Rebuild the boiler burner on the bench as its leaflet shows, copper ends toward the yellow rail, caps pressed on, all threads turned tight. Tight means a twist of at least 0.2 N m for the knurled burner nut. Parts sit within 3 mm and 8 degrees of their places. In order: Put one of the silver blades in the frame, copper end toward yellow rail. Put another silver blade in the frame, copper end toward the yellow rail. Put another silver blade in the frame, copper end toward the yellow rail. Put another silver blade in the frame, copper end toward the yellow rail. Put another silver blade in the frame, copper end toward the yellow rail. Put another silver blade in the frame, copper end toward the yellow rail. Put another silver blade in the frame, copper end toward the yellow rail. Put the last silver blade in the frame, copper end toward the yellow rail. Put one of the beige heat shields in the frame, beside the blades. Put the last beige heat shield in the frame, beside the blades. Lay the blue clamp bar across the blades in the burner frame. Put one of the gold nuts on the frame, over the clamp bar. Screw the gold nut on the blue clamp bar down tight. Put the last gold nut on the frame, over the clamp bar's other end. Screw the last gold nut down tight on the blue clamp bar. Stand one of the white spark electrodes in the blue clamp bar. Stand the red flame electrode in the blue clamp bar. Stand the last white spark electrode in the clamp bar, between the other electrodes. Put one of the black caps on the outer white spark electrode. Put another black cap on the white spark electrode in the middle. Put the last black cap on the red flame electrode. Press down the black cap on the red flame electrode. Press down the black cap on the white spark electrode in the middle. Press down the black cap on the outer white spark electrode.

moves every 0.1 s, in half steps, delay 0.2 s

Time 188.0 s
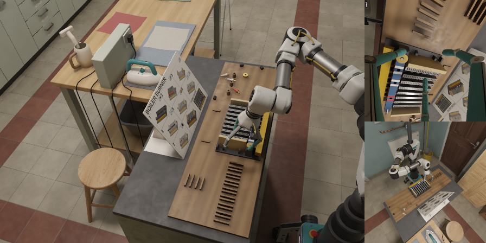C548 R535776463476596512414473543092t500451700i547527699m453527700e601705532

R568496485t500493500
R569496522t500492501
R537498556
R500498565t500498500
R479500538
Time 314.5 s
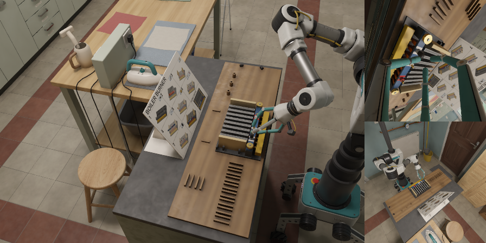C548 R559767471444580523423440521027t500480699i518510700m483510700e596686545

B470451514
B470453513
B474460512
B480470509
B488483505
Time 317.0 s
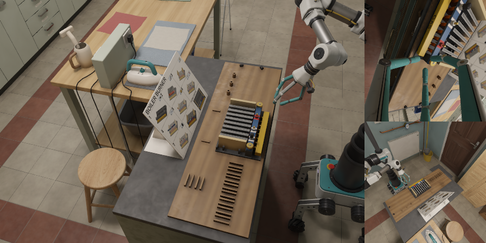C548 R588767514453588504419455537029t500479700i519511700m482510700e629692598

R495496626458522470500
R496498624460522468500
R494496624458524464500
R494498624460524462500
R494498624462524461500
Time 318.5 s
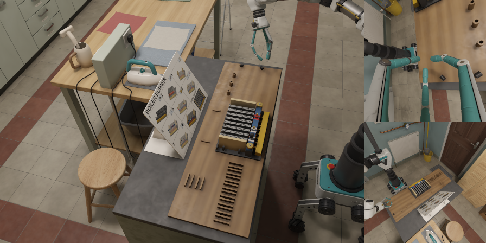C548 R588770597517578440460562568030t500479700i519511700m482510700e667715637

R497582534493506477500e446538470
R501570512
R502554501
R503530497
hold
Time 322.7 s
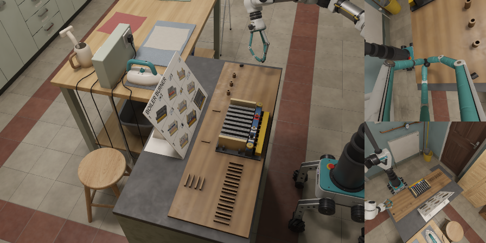C548 R583771586511584446451552570010t500491697i512505698m488504699e666713636

R481494368525484543500
R481494368527482542500
R483496370529482542500m513497496
R483496370532480541500
R481498370534480540500i487497496e435474456
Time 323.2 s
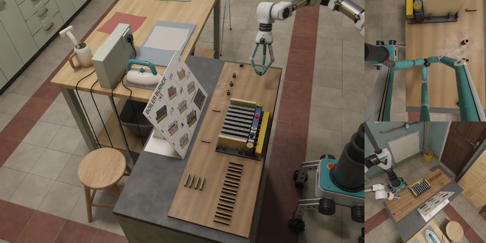C548 R577771560489593464431519570010t500491697i512505698m488504699e662709634

R481498370536480540500e423470443
R481498368538480537500e413468429
R481498368539482535500e404470413
R481500368538482533500m514498495e399470394
R480500366540482530500e397468373
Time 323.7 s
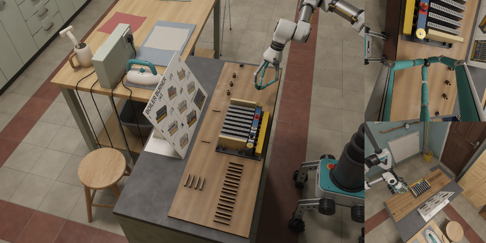C548 R571771534467594487421480558010t500491697i512505698m488504699e645702620

R480502364539482528500e401468358
R477502363539484526500t500502500i487497496e407470344
R476502365538486522500m513497496e422472337
R477502369535488519500e437476333
R479500377529490515500t500502499
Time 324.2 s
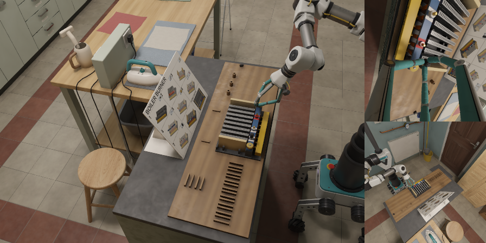C548 R565771507450586508422450538010t500491698i513506698m489505699e623695588

R481502391522494512500i486497496
R483504413515496508500
R488508437
R493506460505498503500m514497495
hold
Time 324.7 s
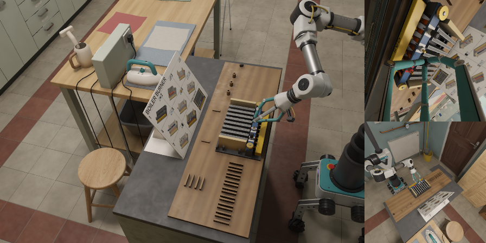C548 R560772486443579520425439526010t500491697i512506699m489505699e616694560

hold
Ri486498496
hold
hold
R503500497t500501500m513498496
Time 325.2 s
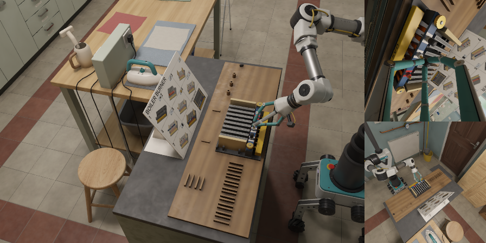C548 R559772484442579520425439525010t500491697i512506699m489505699e616694557

R503504497499500502500
R505508496
R503508497i486497495m514498495
R503508497
R501508498
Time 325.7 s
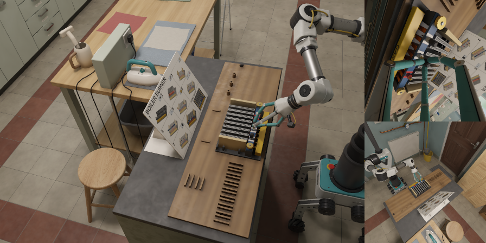C548 R560773483441578520426438525010t500491698i512506699m489505699e615695557

R501510498i487497496m513498496
R501510498e497500497
R501510498
R502508499i486497495m514498495
R502508499
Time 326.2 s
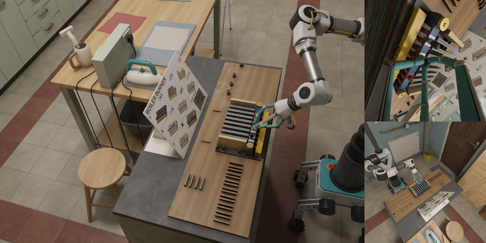C548 R560776483441578520426438525010t500491698i512506699m488505699e615696557

R502508499
Ri487497496m513498496
R501502498
hold
hold
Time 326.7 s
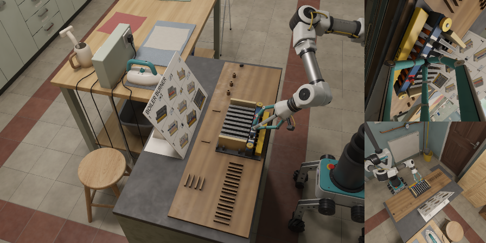C548 R560777483441578519426438525010t500491697i512506699m489505699e615696557

Ri493498498m507499498
Rt500499500i500500501m500499500
Ri501500500m499500500
Rt500498500i501501500m499501500
Rt500497500i501501499m498502500
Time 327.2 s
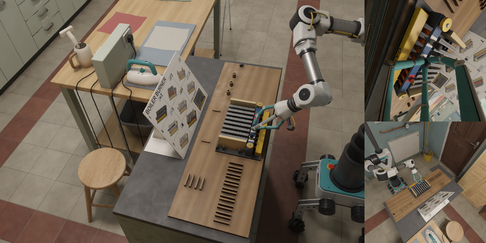C548 R560777483441578519426438525013t500491697i514507700m487505699e615696557

Rt500497500i502502500m498502500
Rt500493501i504503500m496503500
Rt500493501i503502500
Rt500494501
Rt500497501m499501500
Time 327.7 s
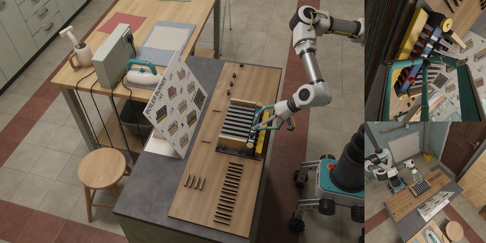C548 R560778483441578519426438525024t500483698i517510699m483509699e615697557

hold
Ri500501501
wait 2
R502484501t500499500i501500500m499501500
R503472510502496499500
R504464534508488498500
R505468561515478496500
R504478588522466496500e526466590
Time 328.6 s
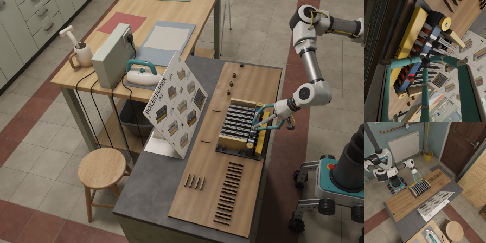C548 R560775484441578519425438524029t500479699i519510700m481510699e616694559

R505488605527456494500e534466605
R505494613533450493500e540470611
R507496612537446490500e545474608
R506496609539442491500e553470605
R505496605539440491500
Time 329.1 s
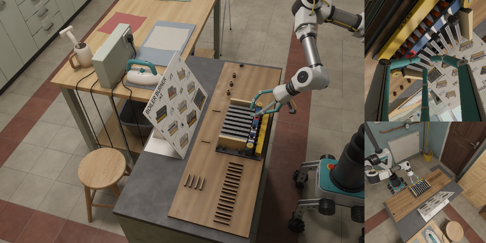C548 R560771504439577516421440490029t500479699i519511700m481511699e623688581

R506498600541438492500
R503496597541438492500
R502496595544436494500e567478583
R502494593545436496500e572474577
R504496593546434495500
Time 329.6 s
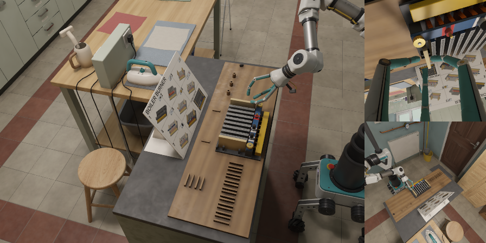C548 R561771525437577512431453445029t500479699i519511700m481511699e633683598

R503496591546434495500
R501494589547434497500e573518581
R500494587547436497500e572546590
R500496587548436499500e574558591
R500496587548434501500e578556582
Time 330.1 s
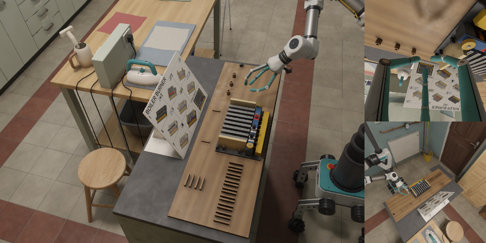C548 R561770546435576506472483405029t500479699i519511700m481511699e652682618

R501494585548434501500e579554573
R501494585549434503500e581554566
R500494585549436503500e582550560
R500496585549436505500e579554552
R501496585549436505500e579542544
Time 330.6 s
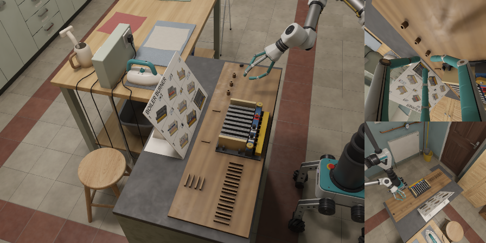C548 R561770565434575500520518404029t500479699i519511700m481511699e668693633

R502496587547438505500e580540539
R502494587548438507500e575534530
R503494589548438507500e572538527
R503496591548440507500e572532525
R504496593546442508500e568528520
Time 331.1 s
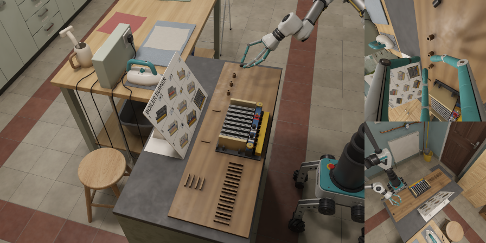C548 R561769584432573495558549434029t500479699i519511700m481511699e684701641

R505498596546444510500e565526517
R505504596545446510500e558526513
R504526588542450509500
R504550574538454508500
R503568547531462508500
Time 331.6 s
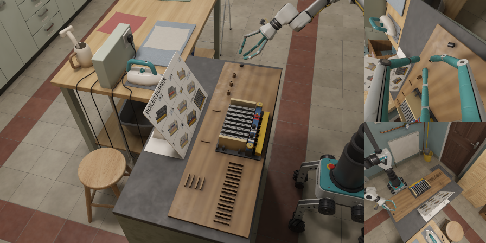C548 R561769605431572490572567482029t500479699i519511700m481511699e697707644

R503574524525470507500
R504566505516482504500e499536502
R501550498
R501528496
R501512498
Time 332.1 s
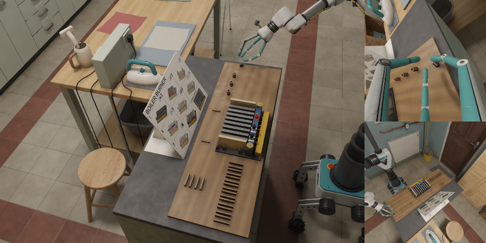C548 R561784613431571487570571513029t500479699i519510700m481511699e698713645

hold
hold
hold
R501512496
R500526494
R500538494500498500500
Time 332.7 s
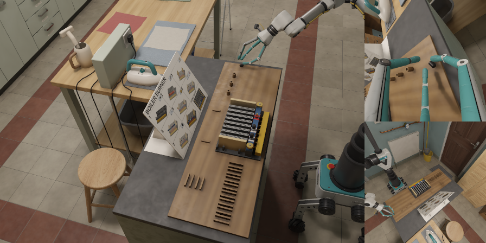C548 R561786613431571487570571513029t500479699i519510700m481511699e698714645

R501538496
R501526496
hold
hold
Ri500501500
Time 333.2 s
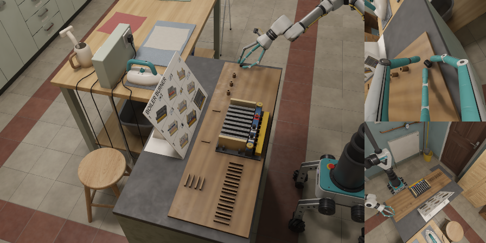C548 R561794613431571487570571514029t500479699i519510700m481510699e697716645

hold
Rm500501501
Rt500505500i495498500m504498500
Rt500511500i490495500m509495500
Rt500501500i498500500m502499500
Rt500505499i493496498m507496498
Rt500507497i489494495m512494495
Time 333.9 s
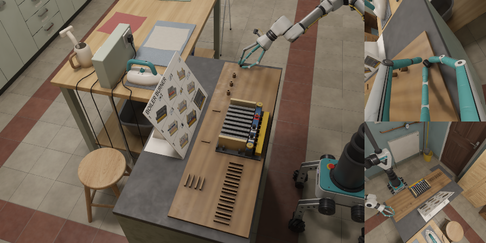C548 R561794612431571487570571514016t500487699i513507700m486507700e697716645

Rt500510497i487493496m513493496
Ri488495496
hold
Rt500503499m512497496
Ri488496496
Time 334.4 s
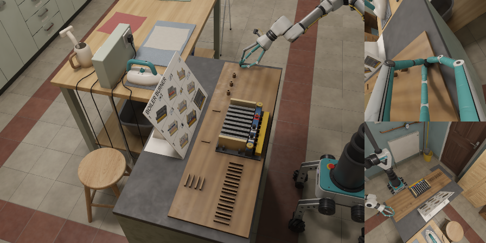C548 R561794612431571487569571514010t500491697i512505699m488504699e697716645

hold
hold
R503490497
R503476497
R501452498498502501500i488497496
R501428496494508500500m513498496
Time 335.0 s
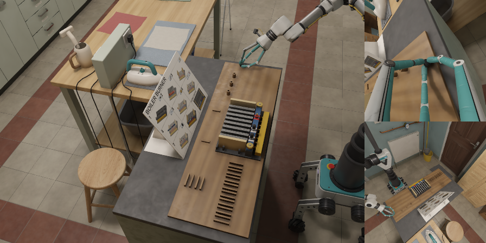C548 R561793612431571487569571514009t500491697i512505699m488504698e697716645

R501412487484516496500
R503400474473528493500
R503410453464538490500i487497496e498470499
R504436426457544487500t500502500e482476497
R505464409453550489500e470488496
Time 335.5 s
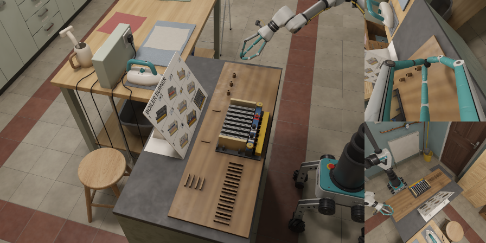C548 R561777610431571487571570498009t500491697i512505699m489505699e699712645

R504484399451552487500e465498493
R505492401449554488500t500502499e459500495
R505496403447556488500
R504498405447558488500
R505498407446558486500
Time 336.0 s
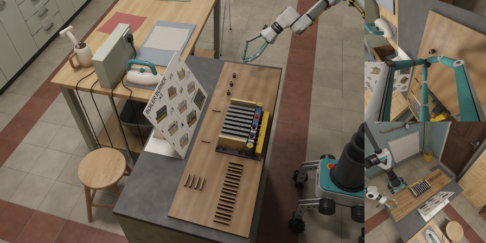C548 R562771592432572487567554449009t500491697i512505699m489505699e693709644

R505496407446558486500
R504498412446560486500
R504498412444560487500i487498496
R504498413444560487500
R504498412446560486500
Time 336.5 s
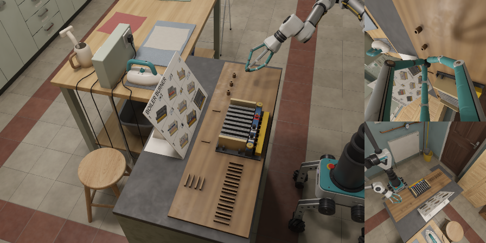C548 R563771571434574487535515407009t500491697i512505699m489505699e678711641

R504498412446562486500m514498496
R504498412447562488500t500501500e435514471
R506498411447562488500i486497495m514498495
R505498409449560488500
R505498409449560488500
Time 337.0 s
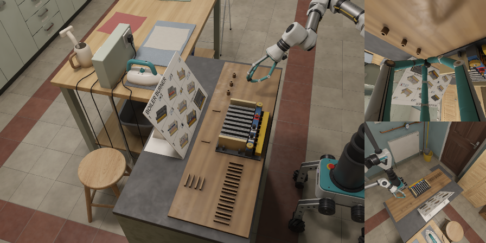C548 R564771552435575487490475404010t500491698i512505699m489505699e664714635

R505498407449560488500i487498496m513498496
R504498405449560488500
R505496401451560487500e425526442
R504498399453558489500e426526438
R506498396455556488500e426526430
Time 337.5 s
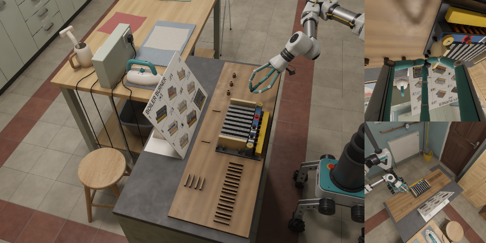C548 R564771533437576487448446433009t500491698i512505699m489505698e647720624

R505498395459552489500
R504498399464546492500
R506500405469538494500m514498496
R506502419478528496500
R505506438487516498500m514498495
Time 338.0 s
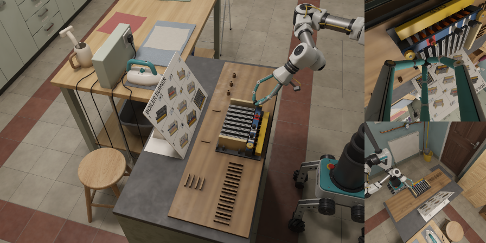C548 R565772511438578488426437475009t500492697i512505699m489505698e631726607

R502506458
R502504479
R502500491498500501500t501500500
Rm513499496
hold
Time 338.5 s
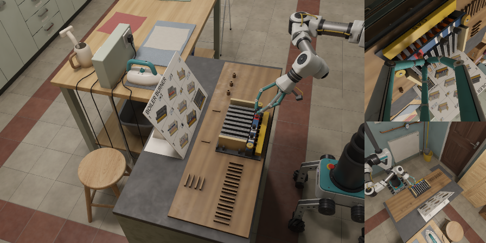C548 R566773503438578488424437484009t500492697i512505699m489505698e627729600

hold
R501498496501500498500e498490501
R501500496505500490500
R498502494510500483500
R498504494508500483500
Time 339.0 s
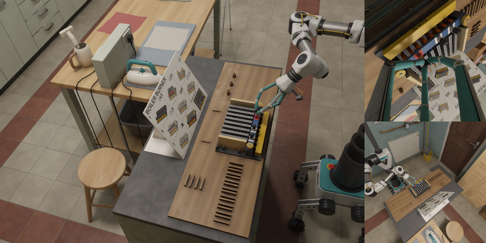C548 R566773503439579488423438484009t500491698i512505699m489505698e626728600

R499506496m514499495
R501508498t500499500
R502510499
R502510499t500503499i489495496m510496497
R501510498
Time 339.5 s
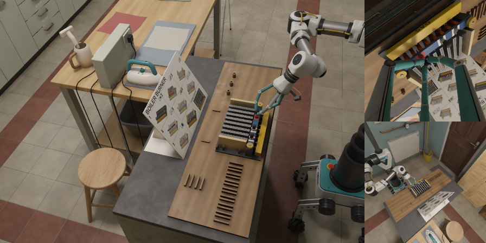C548 R566775503445583491419445482010t500491698i512505699m489505698e625726598

R501510498
R501508498m511497496
R501508498i488497496
R501506498
hold
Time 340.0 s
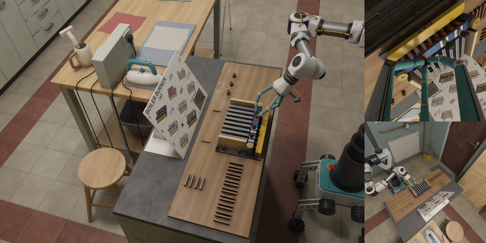C548 R566777503445583491419445482009t500492697i512504699m489504698e625727598

hold
Rt500502499i491497497m508498497
Rt500501500i497499499m503499499
Rt500499500i501500500m499500500
Rt500498500m499500500
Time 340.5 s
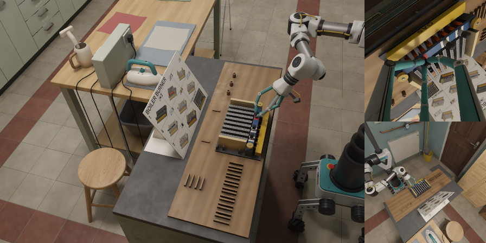C548 R566778503445583491419445482009t500492697i512505699m488504698e625728598

Rt500497500i502501500m499501500
Rt500497500i502501500m498501500
Rt500494501i504503500m496503500
Rt500493501i503503500m496504500
Rt500493502i502503501m497504501
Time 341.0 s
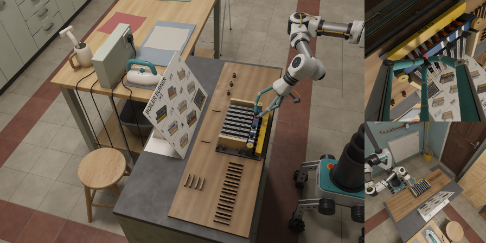C548 R566778503445583491419445482017t500488697i515506699m485506698e625728598

hold
Rt500498501i500502501
Rt500499500i500501500
Rt500499500
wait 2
R501484498
R501470498
R501454498
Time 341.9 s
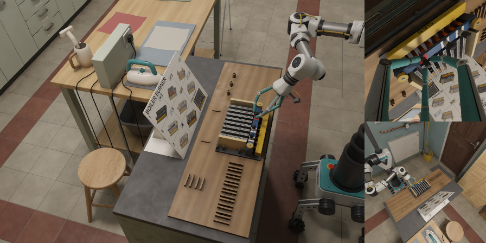C548 R566778503445583491419445482027t500480699i517510700m482510699e625728598

R501450498
R501462498
hold
R501492498
hold
